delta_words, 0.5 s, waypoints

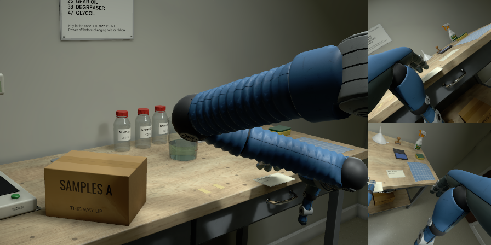R 596 248 1274, 0 100 0, 8 0 100, 154, tips 26 -17 196, 37 167 198, 7 168 200, -22 168 194. L 339 522 1326, -22 83 51, 33 55 -76, 154, tips 25 24 194, 39 -172 195, 7 -177 198, -24 -182 188. Camera 1410, 1 23 97, 100 -3 0

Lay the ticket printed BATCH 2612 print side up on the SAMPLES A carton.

R right 0 L left 6 up 7 away 16 tipaway 10 cw 1 tipleft 5 close 42t501472504i498538505m500535502r502540505
